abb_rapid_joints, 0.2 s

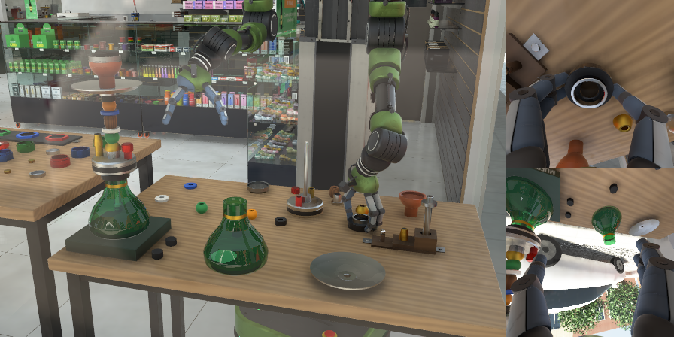R joints -15 -22 113 -32 -44 -87, 464 -123 990, 49 42 -76, -64 76 0, 126, tips 0 -75 146, 12 74 147, -12 74 147. L joints 26 -10 62 25 -85 32, 247 250 718, 0 0 -100, -39 -92 0, 60, tips 0 39 145, 12 -38 146, -12 -38 146. Torso joints 816. Base. Camera 1451 727 1277, -79 -54 -31, -56 83 0
T_ROB_R: MoveAbsJ [-14.6,-22.3,112.7,-31.9,-44.0,-86.6], vmax, fine, tool0;
T_ROB_R: g_MoveTo 126.1;
T_ROB_R: Set_thumb [0.0,-74.9,145.6];
T_ROB_R: Set_index [11.5,73.7,146.7];
T_ROB_R: Set_middle [-11.5,73.7,146.7];
T_ROB_L: MoveAbsJ [25.7,-10.4,62.4,25.2,-84.6,31.9], vmax, fine, tool0;
T_ROB_L: g_MoveTo 59.7;
T_ROB_L: Set_thumb [0.0,38.9,145.0];
T_ROB_L: Set_index [11.5,-37.8,146.5];
T_ROB_L: Set_middle [-11.5,-38.0,146.5];
Set_torso [815.8];
Set_base [0.0,0.0,0.0];

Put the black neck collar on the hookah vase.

T_ROB_R: Set_index [11.5,73.6,146.8];
T_ROB_R: Set_middle [-11.5,73.6,146.8];
T_ROB_L: MoveAbsJ [25.5,-11.8,66.5,26.2,-86.9,33.8], vmax, fine, tool0;
T_ROB_L: g_MoveTo 44.9;
T_ROB_L: Set_thumb [0.0,22.1,142.2];
T_ROB_L: Set_index [11.5,-23.1,144.4];
T_ROB_L: Set_middle [-11.5,-23.3,144.5];
Set_base [0.1,0.1,0.0];
